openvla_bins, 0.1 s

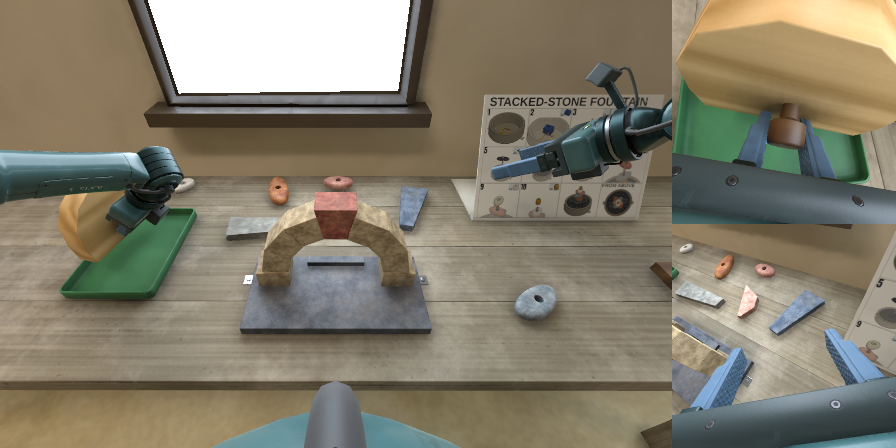R 306 -105 512, -49 7 87, 77 -43 47, 84. L -430 -1 627, -65 43 63, 25 -66 71, 29. Base. Head 0 42. Camera 510, 0 -74 -67

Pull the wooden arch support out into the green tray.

128 128 128 128 128 128 194 128 131 131 128 127 130 2 128 128 128 128 128
